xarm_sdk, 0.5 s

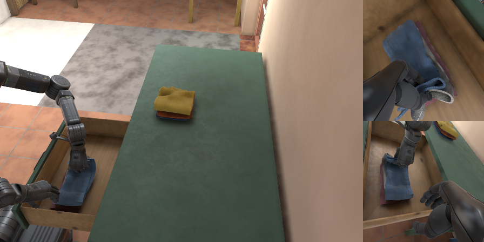R 394 -155 842, -7 5 -100, 58 82 0, 43, tips 15 18 125, 21 76 125, 4 75 125, -12 75 122, -27 78 110. L 391 139 692, -14 46 -88, -6 88 47, 6, tips 17 -33 125, 21 -54 126, 4 -55 125, -12 -51 120, -27 -49 109. Base. Camera 967 -752 1878, -7 73 -68, 99 12 2
right.set_servo_cartesian([394.2, -154.7, 841.7, -179.9, -5.1, 144.7])
right.set_gripper_position(378)
right.move_thumb(15.2, 17.9, 124.6)
right.move_index(20.7, 75.7, 125.2)
right.move_middle(4.2, 75.4, 125.3)
right.move_ring(-12.4, 75.4, 121.6)
right.move_little(-27.2, 77.5, 109.7)
left.set_servo_cartesian([390.9, 138.7, 692.5, 151.8, -5.2, -173.2])
left.set_gripper_position(54)
left.move_thumb(16.6, -33.2, 125.2)
left.move_index(21.3, -53.8, 126.4)
left.move_middle(3.6, -54.7, 125.1)
left.move_ring(-11.9, -50.7, 120.1)
left.move_little(-27.4, -49.3, 109.4)
base.move(0.0, 0.0, 0.0)

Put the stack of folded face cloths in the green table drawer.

right.set_servo_cartesian([394.2, -154.7, 841.7, -179.8, -5.0, 144.7])
right.set_gripper_position(370)
right.move_thumb(15.1, 18.1, 124.5)
right.move_index(20.7, 75.9, 125.2)
right.move_middle(4.2, 75.4, 125.2)
right.move_little(-27.6, 77.1, 109.1)
left.set_servo_cartesian([390.9, 145.3, 693.3, 151.6, -5.2, -173.1])
left.set_gripper_position(0)
left.move_thumb(22.1, -82.2, 96.0)
left.move_index(18.2, -25.1, 111.1)
left.move_middle(5.3, -41.9, 119.0)
left.move_ring(-11.5, -48.5, 119.1)
left.move_little(-27.5, -49.4, 109.4)
